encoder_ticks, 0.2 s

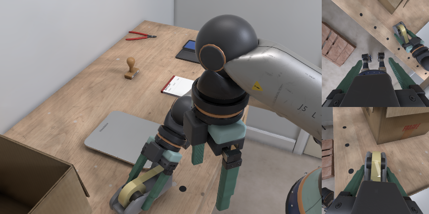R joints 46 62 -35 125 62 -75 27, 488 -234 919, 62 26 -74, 39 -92 0, 59. L joints 139 -12 -110 43 144 -106 55, 407 -61 1152, 0 0 -100, 0 -100 0, 80. Torso joints 248. Camera 575 220 1556, -24 -74 -63, -95 32 -1
2566,2757,1654,3469,2758,1198,2358,59,3629,1910,799,2542,3686,838,2672,80,248

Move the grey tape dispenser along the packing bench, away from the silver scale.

2558,2749,1646,3479,2738,1199,2371,49,3630,1912,800,2546,3686,840,2674,80,248
